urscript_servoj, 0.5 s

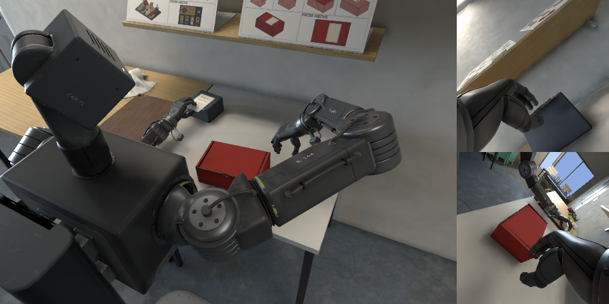R joints 103 41 -127 81 -33 50 93, 542 -175 134, 5 0 -100, -10 99 0, 36, tips 12 15 104, 17 63 105, 3 63 105, -11 64 102, -23 66 91. L joints 24 15 -2 59 -29 20 44, 702 287 75, 87 -12 -48, -48 6 -88, 20, tips 12 -23 104, 17 -56 105, 3 -56 105, -10 -56 102, -23 -58 92. Torso joints 715. Base. Camera -147 -388 817, 62 38 -69, 46 -88 -8
servoj([1.7983, 0.7120, -2.2172, 1.4182, -0.5816, 0.8806, 1.6305]) # right
rq_move(143) # right
set_thumb([0.012, 0.015, 0.104]) # right
set_index([0.017, 0.063, 0.105]) # right
set_middle([0.003, 0.063, 0.105]) # right
set_ring([-0.011, 0.064, 0.102]) # right
set_little([-0.023, 0.066, 0.091]) # right
servoj([0.4222, 0.2604, -0.0298, 1.0280, -0.5058, 0.3562, 0.7672]) # left
rq_move(191) # left
set_thumb([0.012, -0.023, 0.104]) # left
set_index([0.017, -0.056, 0.105]) # left
set_middle([0.003, -0.056, 0.105]) # left
set_ring([-0.010, -0.056, 0.102]) # left
set_little([-0.023, -0.058, 0.092]) # left
set_torso([0.715])
set_base([0.000, 0.000, 0.0000])

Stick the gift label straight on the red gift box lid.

rq_move(142) # right
set_ring([-0.010, 0.063, 0.103]) # right
servoj([0.4272, 0.2580, -0.0302, 1.0209, -0.5065, 0.3557, 0.7646]) # left
rq_move(229) # left
set_thumb([0.012, -0.030, 0.104]) # left
set_index([0.017, -0.049, 0.105]) # left
set_middle([0.003, -0.050, 0.105]) # left
set_ring([-0.010, -0.048, 0.102]) # left
set_little([-0.023, -0.049, 0.092]) # left
set_base([0.000, 0.000, -0.0002])
